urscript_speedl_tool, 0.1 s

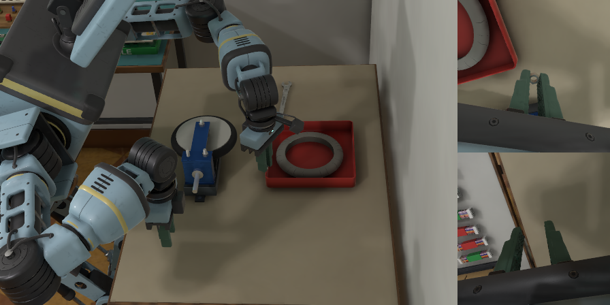R -225 1155 1064, 0 100 0, 10 0 99, 30. L -18 1206 1317, 1 100 -1, -57 0 -82, 12. Base. Camera 1322, -6 66 75, 100 9 0

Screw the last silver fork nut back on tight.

speedl(in_tool([0.000, 0.000, 0.000, 0.00, 0.00, 0.00]), a=5) # right
rq_move(186) # right
speedl(in_tool([-0.176, 0.026, -0.138, 0.01, -0.08, -1.57]), a=5) # left
rq_move(255) # left
set_base([0.000, 0.000, 0.00])
